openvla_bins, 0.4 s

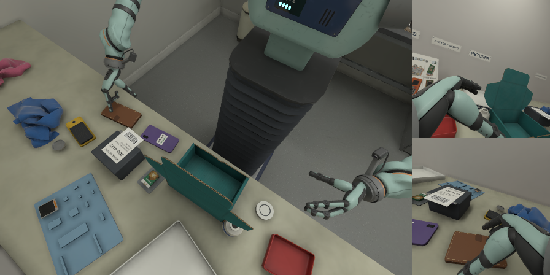R -297 -125 703, 31 71 63, -72 61 -33, 60, tips 13 -11 103, 13 88 104, 5 36 63. L 254 125 477, -90 -16 42, 42 -61 67, 81, tips 13 10 103, 18 -89 104, 3 -89 105. Base. Camera 638, 6 -47 -88

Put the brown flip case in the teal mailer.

109 125 112 132 97 88 190 128 128 128 128 128 128 128 128 128 128 128 128 128 128 128 255 128 128 128 128 128 128 128 128 128 128 128 128
